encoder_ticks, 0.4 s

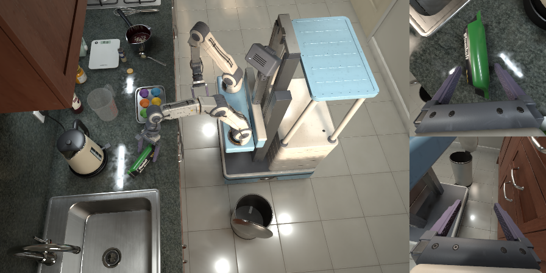R joints 34 37 142 49 56 1, 477 -136 603, -9 82 -57, 99 11 -1, 80. L joints 12 21 64 -18 74 -138, 775 370 939, 29 37 -88, 80 -60 0, 80. Torso joints 393. Camera 540 938 2225, -3 -45 -89, -100 8 0
2437,2474,3665,2606,2682,2057,80,2189,2282,2772,1839,2893,478,80,393

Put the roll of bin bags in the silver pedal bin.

2437,2474,3665,2606,2682,2057,80,2191,2280,2790,1838,2877,482,80,393
